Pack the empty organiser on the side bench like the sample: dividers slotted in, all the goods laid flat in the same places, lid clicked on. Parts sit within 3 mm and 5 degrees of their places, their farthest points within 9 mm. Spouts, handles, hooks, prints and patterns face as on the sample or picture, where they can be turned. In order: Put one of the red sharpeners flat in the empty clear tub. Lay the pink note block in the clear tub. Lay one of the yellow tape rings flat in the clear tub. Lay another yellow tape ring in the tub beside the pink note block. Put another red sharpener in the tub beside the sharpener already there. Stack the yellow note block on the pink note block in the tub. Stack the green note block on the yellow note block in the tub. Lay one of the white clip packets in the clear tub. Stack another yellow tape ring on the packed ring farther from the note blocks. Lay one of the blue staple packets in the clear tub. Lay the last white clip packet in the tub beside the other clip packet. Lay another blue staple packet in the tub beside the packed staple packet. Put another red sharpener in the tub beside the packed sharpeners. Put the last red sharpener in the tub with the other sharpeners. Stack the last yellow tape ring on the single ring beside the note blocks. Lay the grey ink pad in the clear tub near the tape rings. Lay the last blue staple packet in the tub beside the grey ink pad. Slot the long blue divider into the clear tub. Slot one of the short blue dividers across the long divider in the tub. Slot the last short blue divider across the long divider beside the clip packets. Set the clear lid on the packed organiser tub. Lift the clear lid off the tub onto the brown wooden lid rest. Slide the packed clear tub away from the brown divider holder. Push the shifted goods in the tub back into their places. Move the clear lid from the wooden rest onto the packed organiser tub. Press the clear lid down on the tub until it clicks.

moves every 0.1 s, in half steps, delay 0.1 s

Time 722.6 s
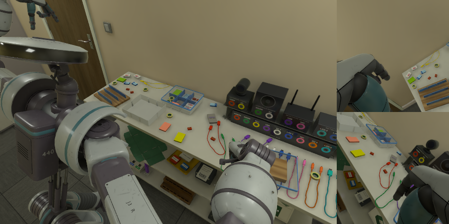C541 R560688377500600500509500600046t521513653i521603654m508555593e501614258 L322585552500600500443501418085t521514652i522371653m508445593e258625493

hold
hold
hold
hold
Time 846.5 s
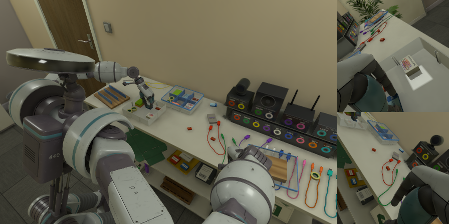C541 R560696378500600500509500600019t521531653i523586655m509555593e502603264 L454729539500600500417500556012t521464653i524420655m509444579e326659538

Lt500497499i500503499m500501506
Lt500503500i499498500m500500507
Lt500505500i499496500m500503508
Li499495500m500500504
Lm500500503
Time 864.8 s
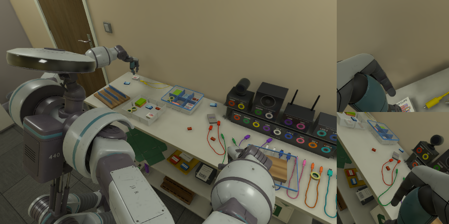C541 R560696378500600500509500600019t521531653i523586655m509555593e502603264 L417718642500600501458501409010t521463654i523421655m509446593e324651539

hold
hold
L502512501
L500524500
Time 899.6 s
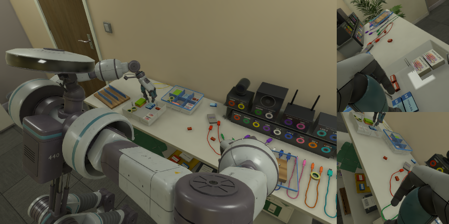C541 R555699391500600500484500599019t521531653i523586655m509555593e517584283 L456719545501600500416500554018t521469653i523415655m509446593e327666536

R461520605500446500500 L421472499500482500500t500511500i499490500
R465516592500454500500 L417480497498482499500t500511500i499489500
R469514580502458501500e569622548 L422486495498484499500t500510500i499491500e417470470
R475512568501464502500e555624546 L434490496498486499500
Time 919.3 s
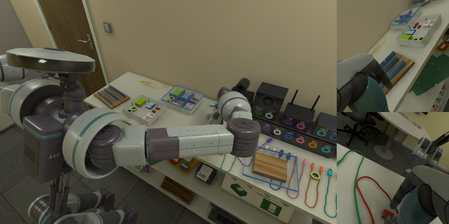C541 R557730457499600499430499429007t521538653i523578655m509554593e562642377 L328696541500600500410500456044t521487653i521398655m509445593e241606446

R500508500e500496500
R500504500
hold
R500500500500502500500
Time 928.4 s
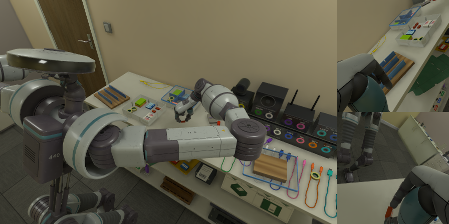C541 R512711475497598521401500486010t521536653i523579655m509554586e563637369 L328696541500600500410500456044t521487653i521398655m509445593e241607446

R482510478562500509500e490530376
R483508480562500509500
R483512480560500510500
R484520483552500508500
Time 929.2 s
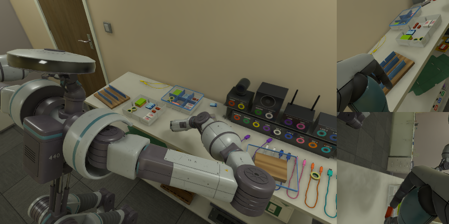C541 R504718471489559580401500487010t521536653i523579655m509554586e557649330 L328696541500600500410500456044t521487653i521398655m509445593e241607446

R487564494e500518508
R493552496
R496538499
R498522499
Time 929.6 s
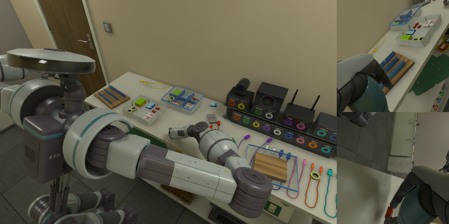C541 R502730470489557581401500487010t521536653i523579655m509554586e556654330 L328696541500600500410500456044t521487653i521398655m509445593e241606446

R500512500
hold
hold
hold
Rt500502500i500498500
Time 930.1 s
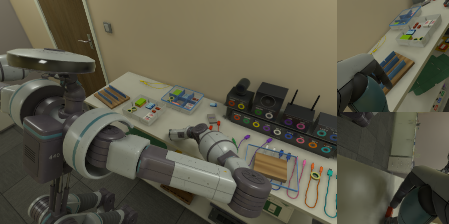C541 R501732470489557581401500487010t521536653i523579655m509554586e556655331 L328696541500600500410500456044t521487653i521398655m509445593e241606446

Rt501500500i500499500
Rt500499500i500501500
hold
Rt500499500i500502500
Rt500499500
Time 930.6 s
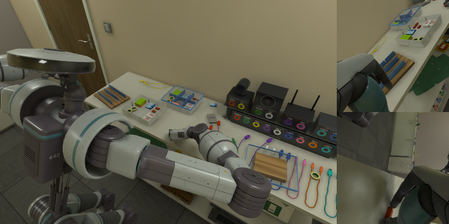C541 R501732470489557581401500487012t522535653i523580655m509554586e556655331 L328696541500600500410500456044t521487653i521398655m509445593e241606446

Rt500496500i499504500
Rt500496500m500500502
Ri499503500m500500503
Ri500502500
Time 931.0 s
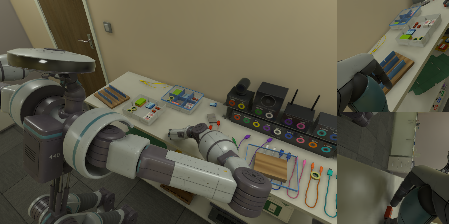C541 R501732470489557581401500487016t521532653i523583655m509554586e556655331 L328696541500600500410500456044t521487653i521398655m509445593e241606446

Rm500500503
Rm500500503
hold
Rm500500503
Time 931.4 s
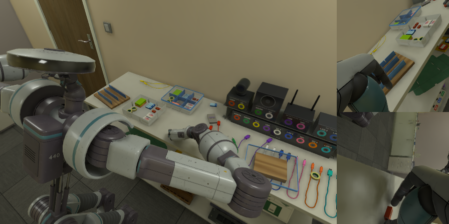C541 R501732470489557581401500487018t521531653i523585655m509554591e556655331 L328696541500600500410500456044t521487653i521398655m509445593e241606446

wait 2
R500496500
R500490500
R500482500
R498476499496500501500
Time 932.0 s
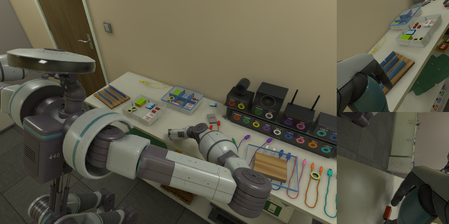C541 R501731470489557581401500487018t521531653i523585655m509554593e556655331 L328696541500600500410500456044t521487653i521398655m509445593e241606446

R496472505480500498500
R495470511464500495500
R493470515447500494500e523458580
R492474519435500493500e525456610
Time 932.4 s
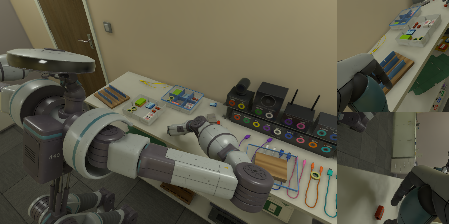C541 R501726470490568573401500487018t522531653i523585655m509554593e558651335 L328696540500600500410500456044t521487653i521398655m509445593e241606446

R494474521428500490500e521456634
R494478521428500490500e513458646
R492480519434500490500e505460640
R493482517444500491500
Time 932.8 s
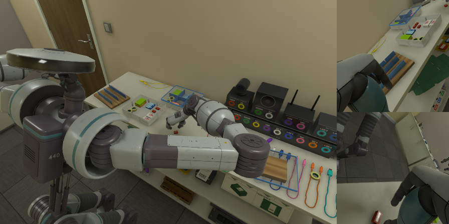C541 R500722472495595532401499487018t522531653i523585655m509554593e562642361 L328697541500600500410500456044t521487653i521398655m509445593e241606446

R495488511460500494500
R496494507474500496500
R498498501
R499498502496500499500
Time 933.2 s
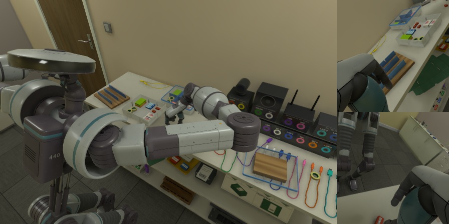C541 R499720473499600501401500487018t522531653i523585655m509554593e562637380 L328696541500600500410500456044t521487653i521398655m509445593e241607446

hold
hold
R500484500500506500500
R500468500500516500500t500502500i500498500
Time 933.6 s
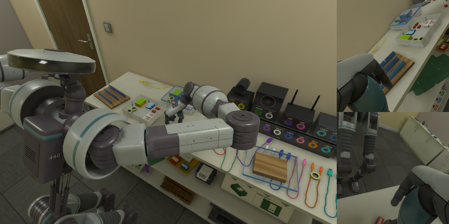C541 R499719473500600500401500487018t522531653i523585655m509554593e561637381 L328696541500600500410500456044t521487653i521398655m509445593e241607446

R502470499500538500500t500505500i500495500e505482458
R502486499500560500500t500504499i500497499m500500499e506484439
R502496499501572502500t500501500i500499500m499500500e505486428
R504500499501576502500i500499500
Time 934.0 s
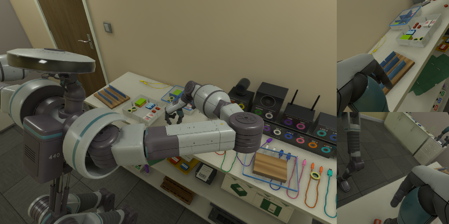C541 R499714474501600499401501514013t522534653i523582655m509554593e562634373 L328696541500600500410500456044t521487653i521398655m509445593e241606446

R504498499502576501500t500502500i500497500m500500498
R502498499504574501500t500501500i500499500m500501500
R501500498504568501500t500502500i500499500e496480451
R501500498502562501500t500503499i500498499m500500499
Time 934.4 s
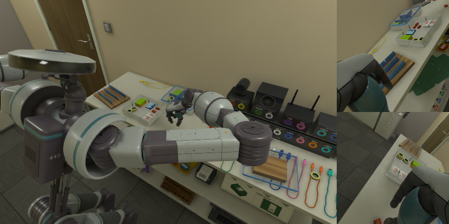C541 R500714473500600499423501564011t522535653i523580655m509554592e563631359 L328696541500600500410500456044t521487653i521398655m509445593e241607445

R502500501502558501500t500501500i500499500m500500501
R501504498502558501500i500500501e497528470
R501504498502558501500t500499501i500501501e499548468
R504512499502554501500
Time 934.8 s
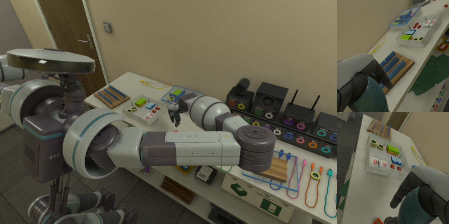C541 R500714473499600499458501591010t522537653i523580655m508554592e562631352 L328696541500600500410500456044t521487653i521398655m509445593e241606446

R504526499502546499500
R506528502502532499500
R502536499501516498500
R502526501501506498500
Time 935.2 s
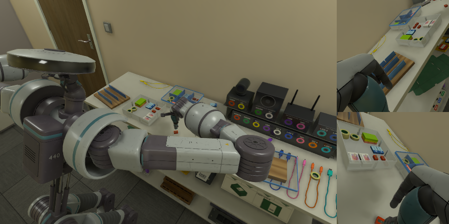C541 R501718473499600500491500600011t522536654i523580655m508555593e562638350 L328696541500600500410500456044t521487653i521398655m509445593e241607446

hold
R500502500500500500500
hold
hold
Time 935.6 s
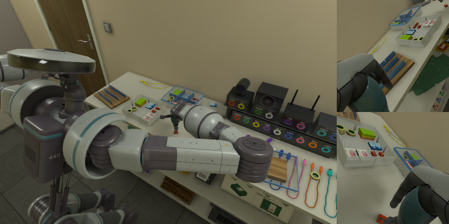C541 R502722473499600500493500600011t522536654i523580655m508555593e562640351 L328696541500600500410500456044t521487653i521398655m509445593e241607446

R501506498
R501516498
R501526498
R500534500
R500534500
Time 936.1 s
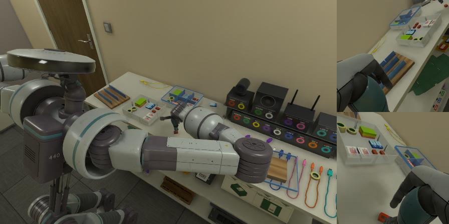C541 R502725473500600500493500600011t522536654i523580655m508555593e562642351 L328696541500600500410500456044t521487653i521398655m509445593e241607446

R500528500
R500520500
R500512500
R500506500
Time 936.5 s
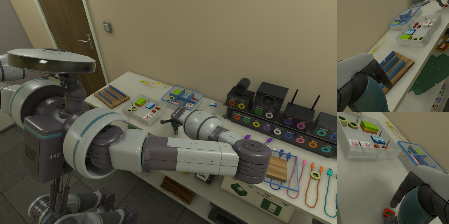C541 R502731473499600500493500600011t522536654i523580655m508555593e562645352 L328696541500600500410500456044t521487653i521398655m509445593e241607446

hold
hold
Rt499504500i500497500
Rt500506500i501494500
Rt500506500
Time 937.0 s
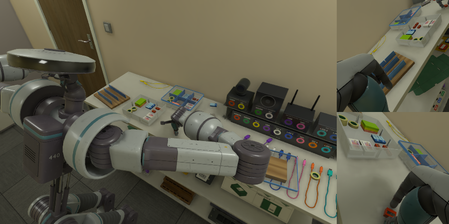C541 R502732473499600500493500600010t522537654i523580655m508555593e562645352 L328696541500600500410500456044t521487653i521398655m509445593e241607446

Rt500506500i501494500
Rt500503499i500497499
Rt500504499i500496499m500500497
Rt500506498i500494498m500499496
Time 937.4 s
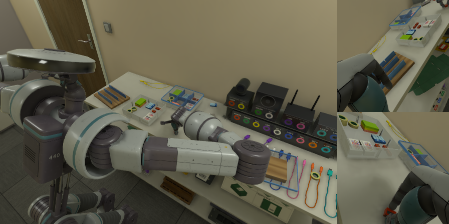C541 R502731473500600500493500600002t522542654i524575655m508555593e562645352 L328696541500600500410500456044t521487653i521398655m509445593e241607446

hold
Ri501495499m500500496
hold
hold
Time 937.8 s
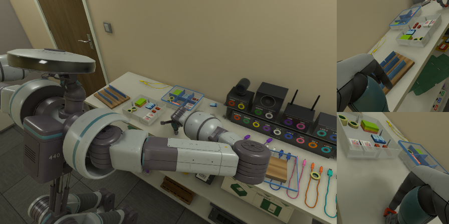C541 R502732473500600500493500600001t521543653i524574655m509554589e562645352 L328696541500600500410500456044t521487653i521398655m509445593e241607446

R500496500
R500490500
R500474500
R498458501t501505499m500500499
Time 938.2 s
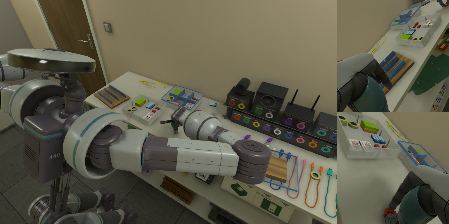C541 R502731473500600500493500600001t521543653i524574655m509555587e562645352 L328696541500600500410500456044t521487653i521398655m509445593e241607446

R496442505500494500500
R493434508500486500500e501462502
R488442517500472500500
R484458526498458499500
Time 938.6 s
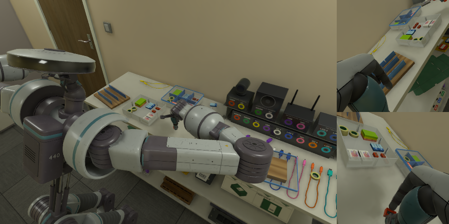C541 R501719474500600501489499599001t521543653i524574655m509555586e562640351 L328696541500600500410500456044t521487653i521398655m509445593e241606446

R479480535498446499500
R476490543499438502500
R473498546499434502500
R471500546500432500500
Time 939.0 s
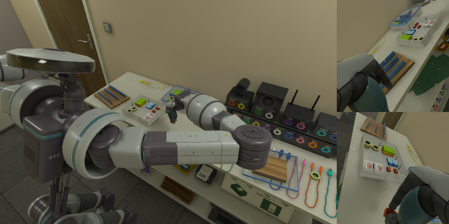C541 R496713481500600500452500588001t521543654i524574655m509555586e563634361 L328696541500600500410500456044t521487653i521398655m509445593e241606446

R471502546500430500500e495510591
R468502549500426500500
R466500550500422500500
R465502552498420499500e472528625
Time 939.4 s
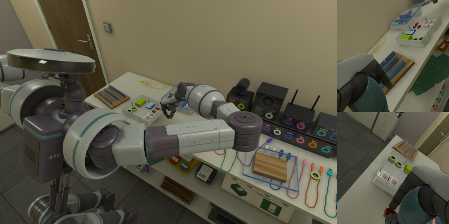C541 R490713491500600501415500552001t521543654i524574655m509555586e561636380 L328696541500600500410500456044t521487653i521398655m509445593e241606446

R467502553498418499500e461524634
R465502554498418499500e452520636
R465504552498418499500e444514634
R465502552499420498500e437504629
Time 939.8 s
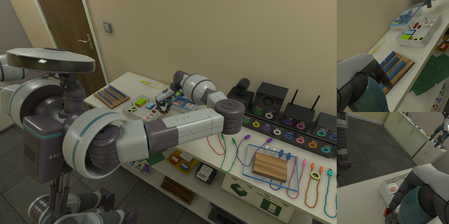C541 R483713502499600500400499494001t521543654i524574655m509555586e554642407 L328696541500600500410500456044t521487653i521398655m509445593e241606446

R466502550499420498500e428502626
R466502550499420498500e422500618
R468508549499430496500e422500604
R472518542499454496500e437504577
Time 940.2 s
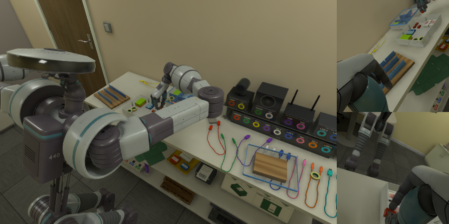C541 R476713513497600499421498439001t521543654i524574655m509555586e539643434 L328696541500600500410500456044t521487653i521398655m509445593e241606446

R480520530499474496500e456504549
R493516515
hold
R502500499
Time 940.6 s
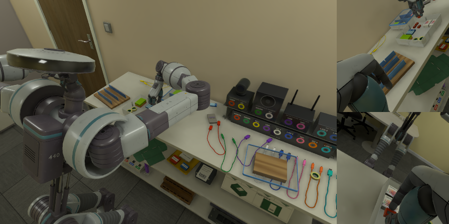C541 R471716520499600498437498422001t521543654i524574655m509555586e529644446 L328697541500600500410500456044t521487653i521398655m509445593e241606446

hold
R500504500
R499518502
R499532502
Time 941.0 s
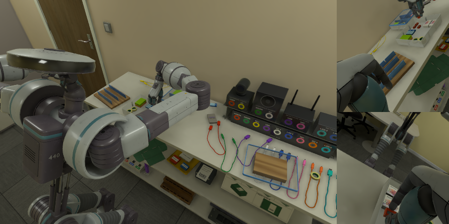C541 R471717519499600499437499422001t521543654i524574655m509555586e529645446 L328696541500600500410500456044t521487653i521398655m509445593e241606446

R500544500500502500500
R500546500e496518499
R500542500
R499532502
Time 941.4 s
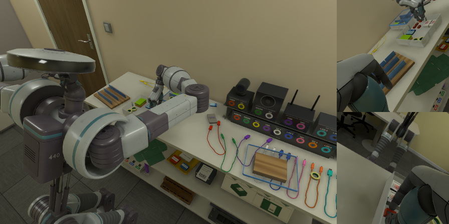C541 R471725520499600498436498423001t521543654i524574655m509555586e528649446 L328696541500600500410500456044t521487653i521398655m509445593e241606446

R500524500
R500510500
hold
R500500500
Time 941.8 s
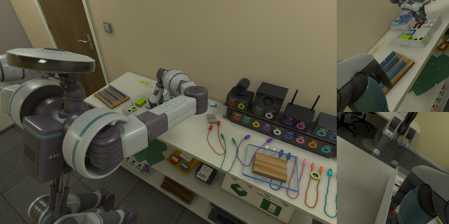C541 R471730520499600499436499423001t521543654i524574655m509555586e527652446 L328696541500600500410500456044t521487653i521398655m509445593e241606446

hold
hold
hold
Rt501504499i500496499
Rt500501500i500499500
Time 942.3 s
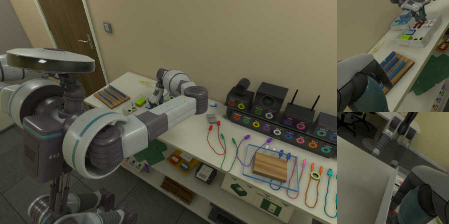C541 R471730520499600499436499423001t521543654i524574655m509555586e527652446 L328696541500600500410500456044t521487653i521398655m509445593e241606446

Rt500499500i500501500
hold
Rt500499500i500501500
Rt500499500i500501500
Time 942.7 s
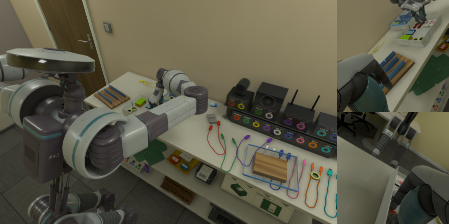C541 R471730520499600499436499423003t521541654i524575655m509555586e527652446 L328696541500600500410500456044t521487653i521398655m509445593e241606446

Rt500497500i499503500
Rt500497500i499504500
Ri500502500m500500501
Rm500500503
Rm500499504
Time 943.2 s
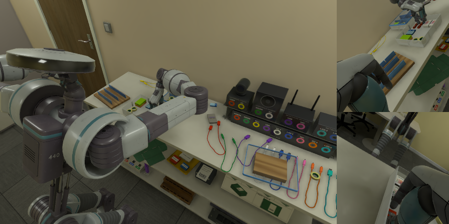C541 R471730520499600499436499423008t521538654i523579655m509555586e527652446 L328696541500600500410500456044t521487653i521398655m509445593e241606446

Rm500499504
Rt501500500m500500503
Rm500501503
hold
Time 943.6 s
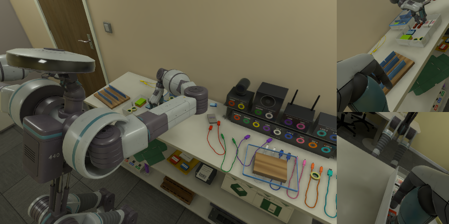C541 R471730520499600499436499423007t521538654i524578655m509554591e527652446 L328696541500600500410500456044t521487653i521398655m509445593e241606446

R498498499i500499499
R498490499
R500476500
R505456497500502500500e513474491
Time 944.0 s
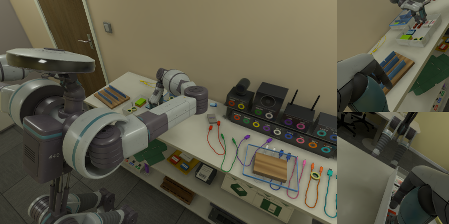C541 R471729520499600499436499423007t522538654i524577655m509555593e528651446 L328696541500600500410500456044t521487653i521398655m509445593e241606446

R511442493500506500500e519464487
R528440484500516500500e535468467
R545450470500526500500t500503499e551476444
R572470455500540500500t500502499i500501500e571486413
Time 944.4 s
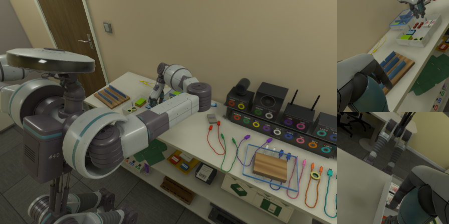C541 R474718518500600499432499427007t522538654i524577654m509555593e532645443 L328696541500600500410500456044t521487653i521398655m509445593e241606446

R590482444499550502500t500505499i500498500m500500498e581490387
R602496433499558502500t500501500i499500500m500499500e582498368
R609498431499562502500t500498500e575496358
R610500429499564502500t500501500i500498500m500500499e565496350
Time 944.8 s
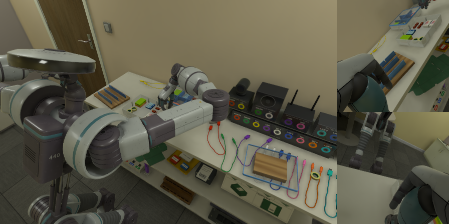C541 R491714507500600499411500455003t522542653i524577655m509555592e548643421 L328696541500600500410500456044t521487653i521398655m509445593e241607445

R608500429502564501500t500500501i500500501m500500501e554494351
R608500429502564501500t500499500i500501500e543496348
R610502427499562502500t500503499i501497499m500500499e531494353
R610498429500562500500t499500500i500498500m500501500e520488360
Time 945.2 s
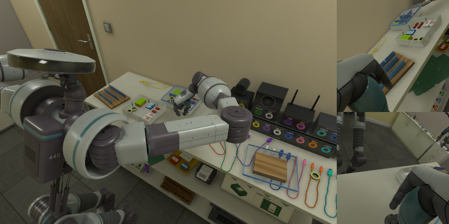C541 R515714491500600500400500501004t522541653i524577655m509554593e560642388 L328697541500600500410500456044t521487653i521398655m509445593e241607446

R608502429500564500500e511492363
R609498431500564500500t500499501m500500501e502492365
R610500429502562501500e495492375
R608500429500562500500e488492381
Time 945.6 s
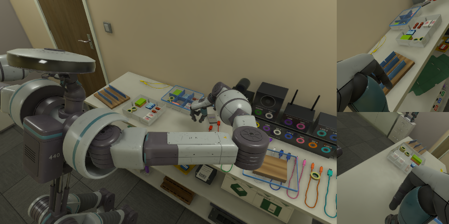C541 R538714476499600500412499547003t521541653i524575655m509555593e562639359 L328696541500600500410500456044t521487653i521398655m509445593e241606446

R608500429501562498500e483492386
R607500430501564498500e479492397
R608500429500564500500e476492403
R608500429501562498500e473494410
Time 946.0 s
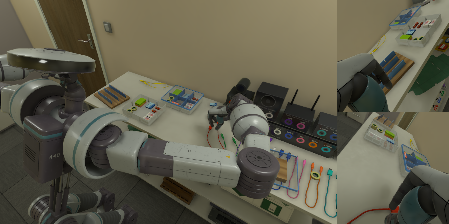C541 R561714461499600500443500582003t521541654i524575655m509554593e559638334 L328696541500600500410500456044t521487653i521398655m509445593e241606446

R608502429501562498500e473494418
R607500430501564498500
R607498430501564498500
R607500430501562498500
